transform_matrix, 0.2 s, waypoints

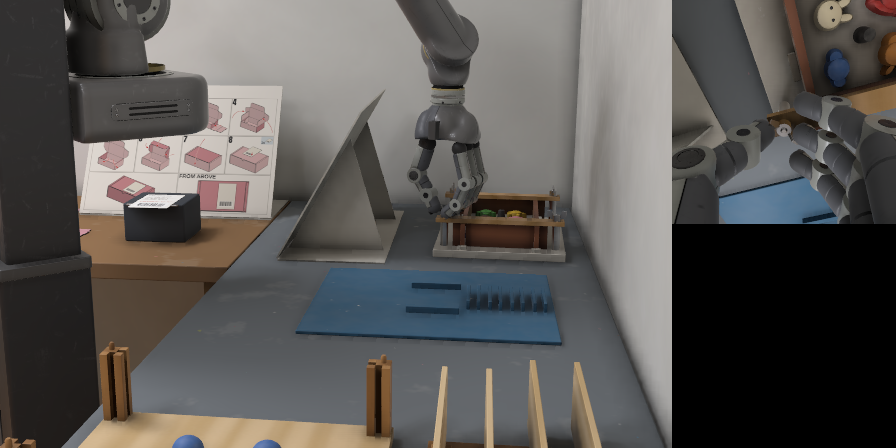R 641 -26 95, -1 1 -100, 45 -89 -1, 16, tips 0 -21 177, 30 17 178, 0 18 178, -30 17 178. Base. Camera -451 -1319 453, 54 81 -23, 83 -55 -1
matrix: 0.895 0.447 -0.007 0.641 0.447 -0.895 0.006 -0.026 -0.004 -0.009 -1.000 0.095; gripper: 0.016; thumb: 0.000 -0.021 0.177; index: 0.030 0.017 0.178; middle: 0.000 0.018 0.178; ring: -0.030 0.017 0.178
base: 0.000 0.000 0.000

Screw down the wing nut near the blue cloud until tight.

matrix: 0.964 0.267 -0.006 0.642 0.267 -0.964 0.007 -0.027 -0.004 -0.009 -1.000 0.095; gripper: 0.001; thumb: 0.000 -0.017 0.175; middle: 0.000 0.016 0.177
